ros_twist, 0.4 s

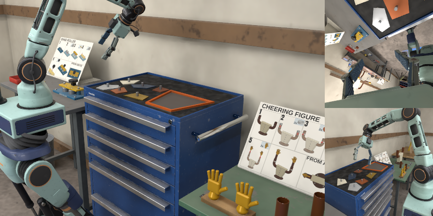R 434 79 214, -25 61 -75, -43 -76 -48, 108. Base. Camera -582 -1319 501, 68 66 -33, 70 -71 0

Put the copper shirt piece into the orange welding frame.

twist: {linear: {x: 0.068, y: -0.028, z: -0.131}, angular: {x: -0.15, y: -1.07, z: 1.29}}
gripper: {position: 0.046}
cmd_vel: {linear: {x: 0.000, y: 0.000}, angular: {z: 0.000}}
